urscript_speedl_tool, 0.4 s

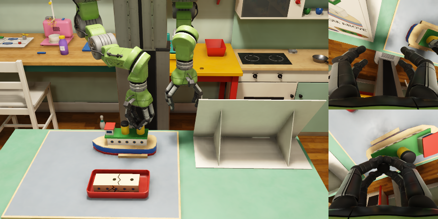R -92 680 1006, 0 100 0, -91 0 42, 0, tips 19 -6 145, 18 6 145, -18 9 146, -18 -9 146. L 70 629 1069, 0 100 0, -97 0 -23, 79, tips 18 47 147, 18 -47 147, -18 -47 147, -18 47 147. Base. Camera 1585, 0 52 85, 100 0 0

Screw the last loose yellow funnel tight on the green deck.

speedl(in_tool([0.000, -0.001, 0.001, 0.00, 0.00, 1.98]), a=5) # right
rq_move(255) # right
set_thumb([0.000, 0.008, -0.005]) # right
set_index([0.000, -0.008, -0.007]) # right
set_middle([0.000, -0.010, -0.008]) # right
set_ring([0.000, 0.008, -0.008]) # right
speedl(in_tool([0.000, 0.000, 0.000, 0.00, 0.00, 0.00]), a=5) # left
rq_move(95) # left
set_thumb([0.000, 0.000, 0.000]) # left
set_index([0.000, 0.000, 0.000]) # left
set_middle([0.000, 0.000, 0.000]) # left
set_ring([0.000, 0.000, 0.000]) # left
set_base([0.000, 0.000, 0.000])
